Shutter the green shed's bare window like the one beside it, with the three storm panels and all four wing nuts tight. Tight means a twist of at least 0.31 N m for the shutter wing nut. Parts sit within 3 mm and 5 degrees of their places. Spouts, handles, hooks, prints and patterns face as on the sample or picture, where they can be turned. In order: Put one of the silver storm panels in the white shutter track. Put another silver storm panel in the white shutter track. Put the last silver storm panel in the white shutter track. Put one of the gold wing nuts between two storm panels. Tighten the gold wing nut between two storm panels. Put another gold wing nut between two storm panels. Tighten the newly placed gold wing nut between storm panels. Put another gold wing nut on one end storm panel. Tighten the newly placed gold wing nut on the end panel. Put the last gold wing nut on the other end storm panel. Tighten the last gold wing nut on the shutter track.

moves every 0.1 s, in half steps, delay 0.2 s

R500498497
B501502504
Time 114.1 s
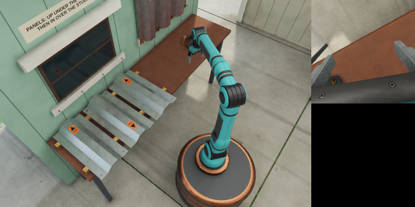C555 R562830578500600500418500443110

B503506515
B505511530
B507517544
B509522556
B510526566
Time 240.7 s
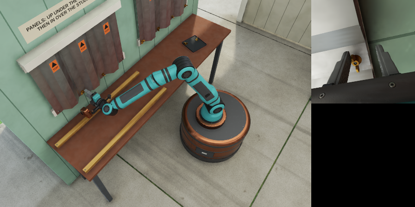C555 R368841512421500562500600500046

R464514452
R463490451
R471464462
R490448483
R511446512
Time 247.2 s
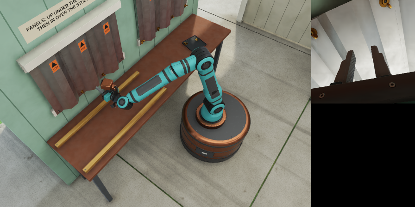C555 R397816515419498559442484420030

R579400638490490513500
R583404640490490513500
R586406638491490512500
R592410636493490510500
R598414634493490510500
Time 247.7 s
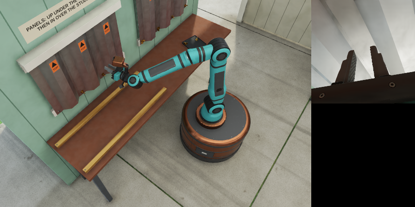C555 R412798541416495554449473418027

R606420633493490508500
R612424631494490505500
R619432628494490502500
R627440625496490501500
R634454622493490498500
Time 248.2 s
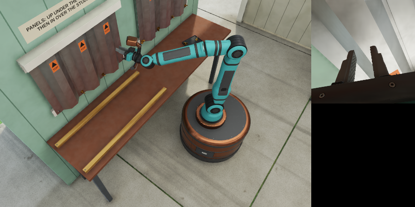C555 R429784564413493548456468416027

R638464619492492493500
R642482618492494486500
R644498617491498482500
R642524621486502475500
R635546626482506469500
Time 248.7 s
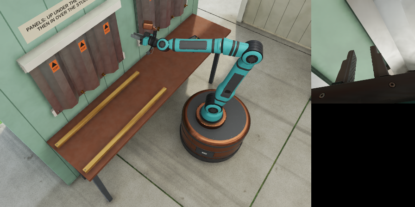C555 R456776590410499543460466415027

R623568633478510464500
R614582642474512459497
R609590648473516458500
R610588652469520456500
R616584650467524457500
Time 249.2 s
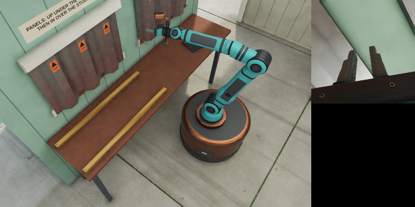C555 R478786611413522545450465421024

R624580647467526457500
R632576641467528460500
R637570635467530460500
R644566627465532461500
R649562621464534462500
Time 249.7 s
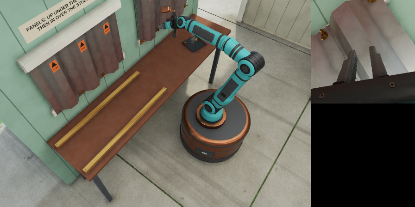C555 R500802638430554548430466437024

R656562613463534465500
R660558605463536465500
R663558597462536466500
R667556592462538469500
R669558585460540470500
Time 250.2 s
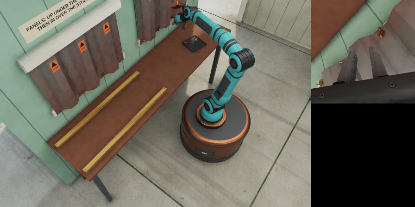C555 R529814660456578544412472462024

R670558579458540471500
R671560574458542471500
R669564571458542474500
R662576568456544475500
R649590568456544478500
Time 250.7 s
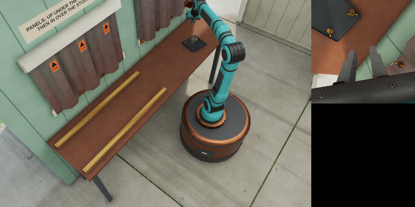C555 R561825675482594528402483493024

R616614570457540483500
R576632571462534486497
R524638565474522489500
R485628554
R468600537496504498500
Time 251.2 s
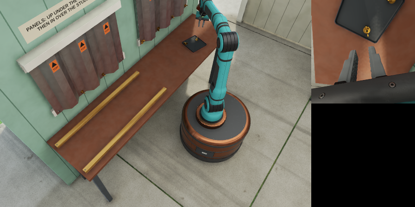C555 R585845688498600503403497522021

R468570524
R480540513
hold
hold
hold
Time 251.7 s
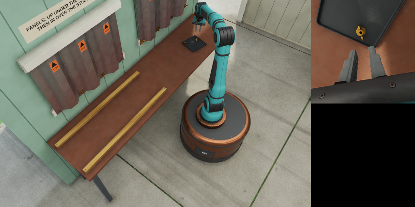C555 R580862694499600500403500525021

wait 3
R499498498
hold
hold
R502516496502498499500
R504536495502496499500
R502556493502494499500
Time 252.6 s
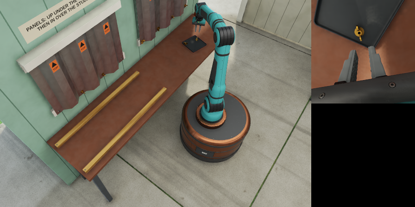C555 R580862695499600500403499525021

R504566495500494500500
R504566495500494500500
R504558495
R502548496
R502538496
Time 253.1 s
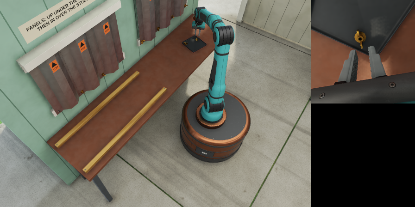C555 R580873694500600500402500522021

R502526499
hold
hold
hold
R502498499500500500479
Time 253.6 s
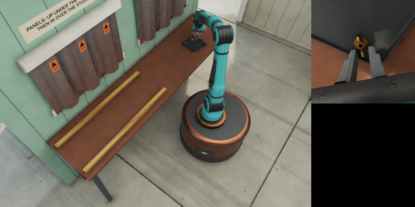C555 R581879694500600500402500521021

hold
hold
hold
hold
hold
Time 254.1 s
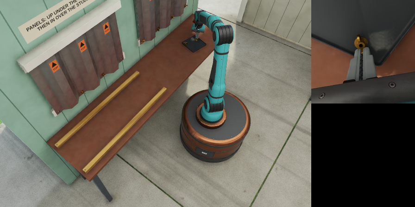C555 R581879694500600500402500521002

R499484498
R500466497
R505432494
R509400486
R500372470508492501500
R479360453519482506500
R438374434530466510500
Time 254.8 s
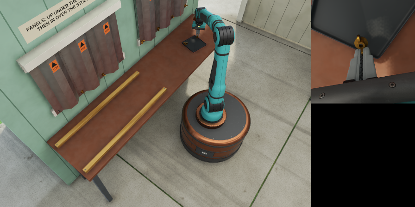C555 R581870693500600500402500521002

R397396423538456517500
R363426415542446519500
R345446411543442520500
R339460406543442520500
R337470403544442522500
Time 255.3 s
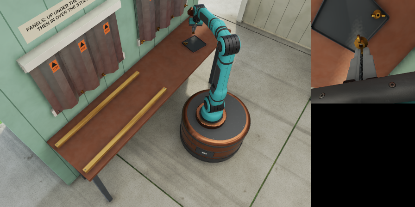C555 R563848679488597522401490492002

R337474397544442522500
R341476392545442523500
R343476385547442522500
R348476382548444524500
R352472376550444523500
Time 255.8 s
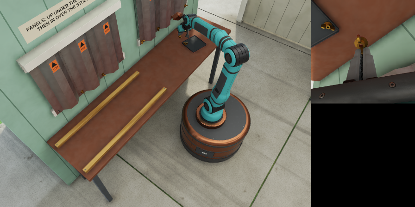C555 R535843662467586539411486456002

R355468371552446523500
R358460369555448523500
R361452369558452524500
R362440374561456524500
R363428378561460524500
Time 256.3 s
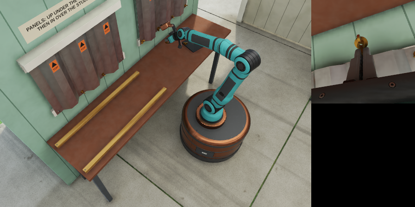C555 R506838639441564549434497425002

R369422386561466524500
R374420390560470523500
R380422385560476520500
R383426375560482517500
R389434366561488514500
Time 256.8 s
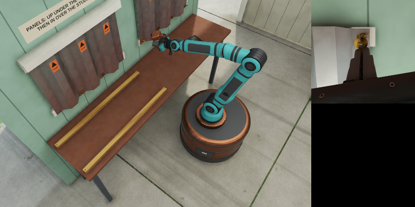C555 R481825618422534552453522415002

R398446362561494511500
R407464357559500505500
R416486353557504499500
R424510352557508492500
R426544358554512485500
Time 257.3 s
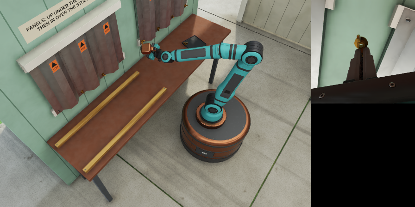C555 R461814593417507556455551427002

R423574375546512478500
R412596413535510476500
R403598461523506478500
R397568513
R402534546
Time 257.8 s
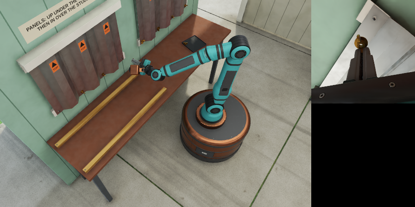C555 R445824569421498561458575449002

R424508555
R448498544
R473498528
hold
hold
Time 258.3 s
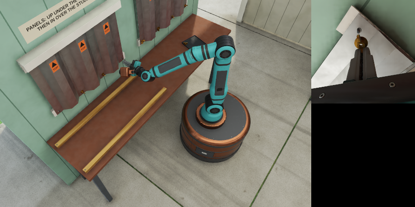C555 R429831576422500562462579452002

hold
hold
R502496499
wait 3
R503496500
R504498505
R502500509
R502502513498500501500
